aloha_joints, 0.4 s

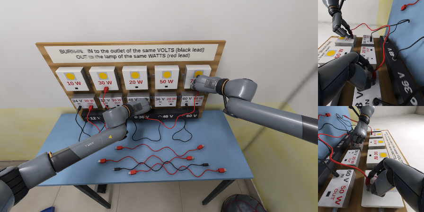R joints 48 73 -65 108 35 -5 -9, 666 -162 311, 79 7 -61, 12 96 26, 3, tips 13 32 123, 24 57 124, 6 45 63, -14 43 56. L joints 26 45 -52 97 0 -14 0, 648 96 187, 79 2 -61, -22 94 -25, 2, tips 14 -33 122, 25 -59 124, 6 -45 63, -14 -43 56. Torso joints 819. Base. Camera 120 2 727, 70 2 -71, 3 -100 0
[0.453, 0.794, -0.905, 1.687, -0.007, -0.246, -0.002, 0.02, 0.014, -0.033, 0.122, 0.025, -0.059, 0.124, 0.006, -0.045, 0.063, -0.014, -0.043, 0.056, 0.835, 1.269, -1.135, 1.879, 0.611, -0.089, -0.156, 0.03, 0.013, 0.032, 0.123, 0.024, 0.057, 0.124, 0.006, 0.045, 0.063, -0.014, 0.043, 0.056, 0.819, 0.000, 0.000, 0.000]

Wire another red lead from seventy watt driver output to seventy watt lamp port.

[0.430, 0.802, -0.892, 1.727, -0.027, -0.266, -0.002, 0.05, 0.014, -0.031, 0.122, 0.025, -0.060, 0.124, 0.006, -0.045, 0.064, -0.013, -0.042, 0.057, 0.794, 1.288, -1.095, 1.915, 0.586, -0.099, -0.150, 0.05, 0.013, 0.031, 0.123, 0.024, 0.059, 0.124, 0.006, 0.045, 0.063, -0.013, 0.043, 0.056, 0.819, 0.001, 0.000, 0.001]
